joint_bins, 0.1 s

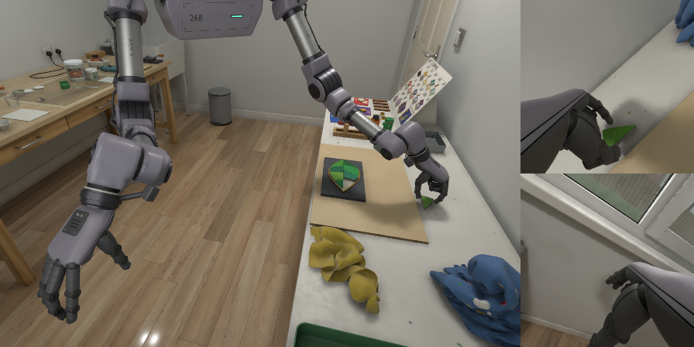R joints 18 10 83 -21 -70 55, 575 -423 173, 14 -1 -99, 61 -79 10, 96, tips 15 -12 123, 26 105 124, 5 106 125, -16 106 122, -40 102 103. L joints 20 19 50 -9 -40 45, 543 521 26, 2 2 -100, -75 -66 -3, 22, tips 15 -21 124, 23 -72 126, 5 -44 74, -11 -40 66, -27 -38 59. Torso joints 649. Base. Camera 988 -334 620, -74 39 -55, 46 89 2

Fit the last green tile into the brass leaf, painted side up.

128 128 128 128 128 128 255 128 128 128 128 128 128 128 128 128 128 128 128 128 128 128 129 128 125 127 130 128 58 128 128 128 128 128 128 128 128 128 128 128 128 128 128 128 128 128 128 128
